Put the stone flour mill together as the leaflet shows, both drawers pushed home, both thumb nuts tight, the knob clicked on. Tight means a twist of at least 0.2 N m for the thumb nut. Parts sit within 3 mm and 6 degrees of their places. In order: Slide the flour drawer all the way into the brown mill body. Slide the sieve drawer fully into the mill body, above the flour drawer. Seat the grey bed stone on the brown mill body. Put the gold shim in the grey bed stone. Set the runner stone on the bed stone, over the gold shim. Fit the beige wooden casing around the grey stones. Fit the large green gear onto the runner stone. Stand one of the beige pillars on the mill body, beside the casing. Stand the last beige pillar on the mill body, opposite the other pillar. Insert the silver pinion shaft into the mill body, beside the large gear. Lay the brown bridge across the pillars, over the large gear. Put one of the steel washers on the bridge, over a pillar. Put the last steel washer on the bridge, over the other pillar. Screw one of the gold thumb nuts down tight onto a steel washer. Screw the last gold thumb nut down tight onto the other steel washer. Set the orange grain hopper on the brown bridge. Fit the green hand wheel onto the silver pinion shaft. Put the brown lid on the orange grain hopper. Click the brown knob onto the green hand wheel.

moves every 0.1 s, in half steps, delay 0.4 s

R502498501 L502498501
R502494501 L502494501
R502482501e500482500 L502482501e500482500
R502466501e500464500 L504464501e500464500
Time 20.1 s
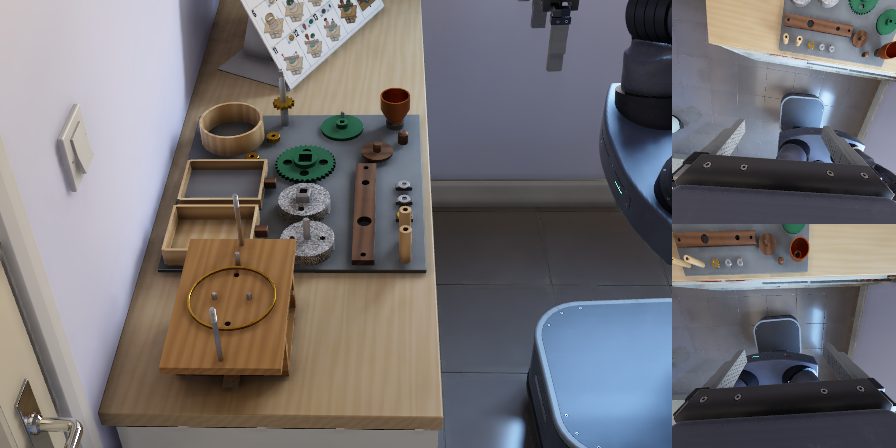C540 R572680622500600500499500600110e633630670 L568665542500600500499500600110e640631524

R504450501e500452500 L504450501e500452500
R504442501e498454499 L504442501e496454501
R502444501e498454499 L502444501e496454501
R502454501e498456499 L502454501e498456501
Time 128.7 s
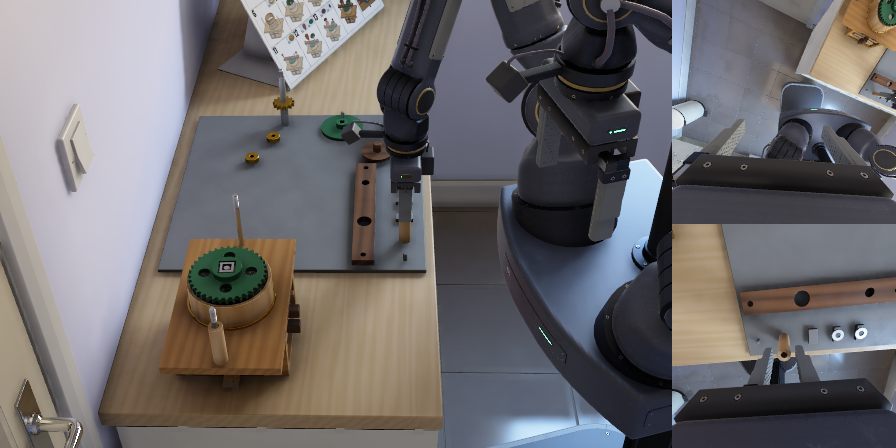C540 R520746552500600500505500600031e545618578 L553643431500600500475500597110e625614419

hold
hold
R502498501500500500469
hold
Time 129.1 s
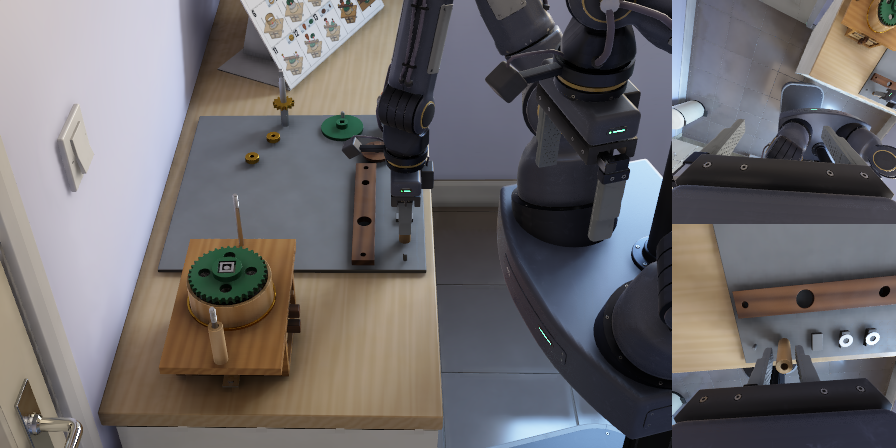C540 R520753551500600500505500600031e537622576 L553643431500600500475500597110e625614419

hold
hold
hold
hold
R500496500
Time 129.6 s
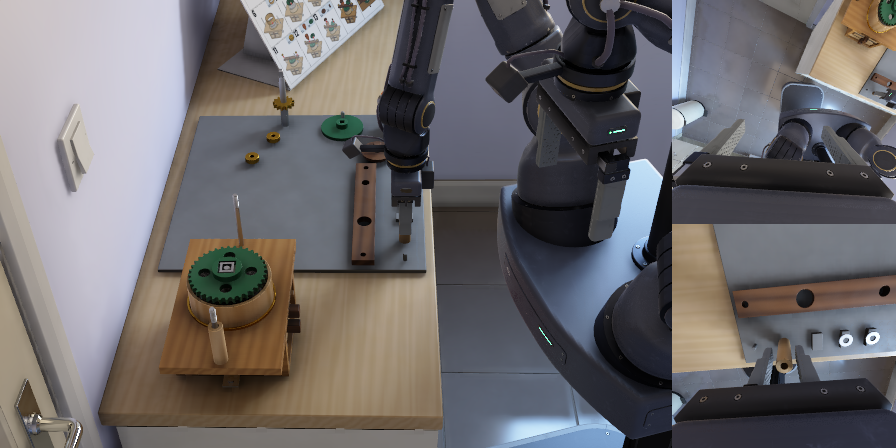C540 R520753551500600500505500600031e537622576 L553643431500600500475500597110e625614419

R500480500
R498460499
R481438494
R458422485
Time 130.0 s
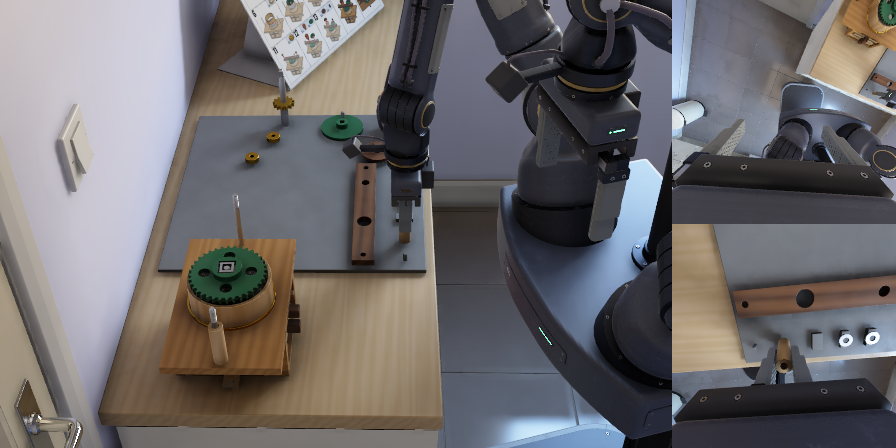C540 R520753551500600500505500600019e537622576 L553643431500600500475500597110e625614419

R436420477
R425426471
R415430468
R411432469
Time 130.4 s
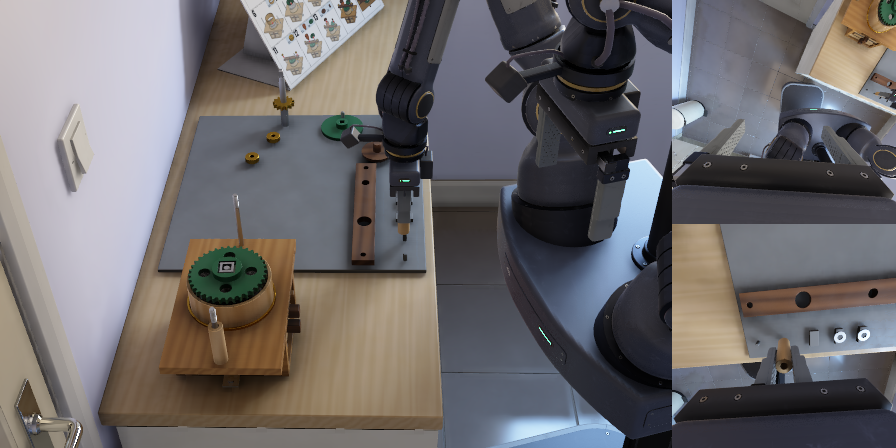C540 R519748551500600500505500600019e545619577 L553643431500600500475500597110e625614419

R409436469
R411442469
R408442466
R409444469
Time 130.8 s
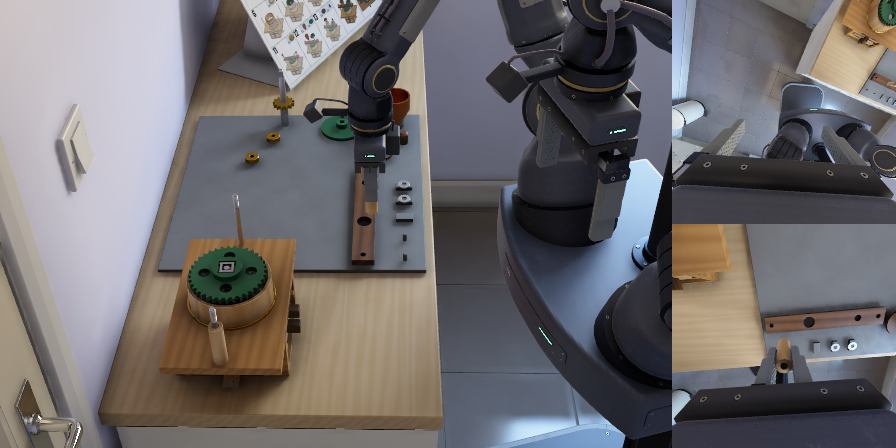C540 R506732547500600500505500600019e549616577 L553643431500600500475500597110e625614419

R407444468e443528487
R407448468
R405452467
R410458467
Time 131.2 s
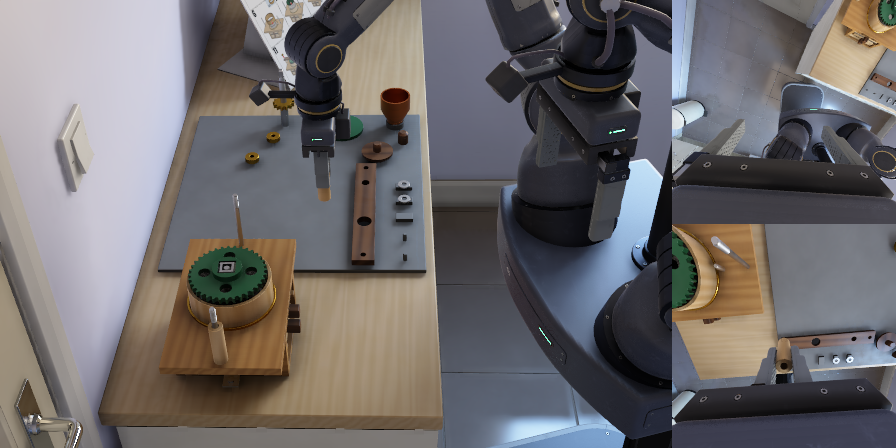C540 R485718539500600500505500600019e542619575 L553643431500600500475500597110e625614419

R428474474
R449488483
R475498493
hold
